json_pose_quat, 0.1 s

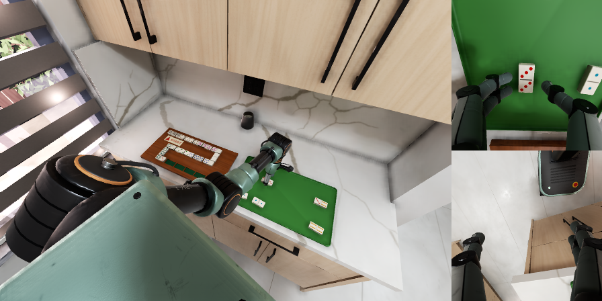R 228 -272 119, 0 -10 -100, 5 99 -10, 126, tips 0 -75 146, 12 74 147, -12 74 147. L 589 192 43, 0 0 -100, -98 -22 0, 44, tips 0 31 146, 12 -30 147, -12 -30 147. Base. Head 40 50. Camera 112 50 783, 49 42 -76, 64 -77 0
{"right": {"position": [0.228, -0.272, 0.119], "rotation": [0.002, 0.027, 0.998, -0.050], "gripper": 0.126, "thumb": [0.000, -0.075, 0.146], "index": [0.012, 0.074, 0.147], "middle": [-0.012, 0.074, 0.147]}, "left": {"position": [0.589, 0.192, 0.043], "rotation": [0.002, 0.780, -0.625, -0.001], "gripper": 0.044, "thumb": [0.000, 0.031, 0.146], "index": [0.012, -0.030, 0.147], "middle": [-0.012, -0.030, 0.147]}, "base": [0.000, 0.000, 0.000], "head": [0.700, 0.868]}

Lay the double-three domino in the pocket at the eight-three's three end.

{"right": {"position": [0.228, -0.272, 0.118]}, "left": {"position": [0.589, 0.192, 0.028], "rotation": [0.002, 0.780, -0.625, 0.000], "gripper": 0.036, "thumb": [0.000, 0.026, 0.146], "index": [0.012, -0.025, 0.147], "middle": [-0.012, -0.025, 0.147]}, "head": [0.697, 0.868]}
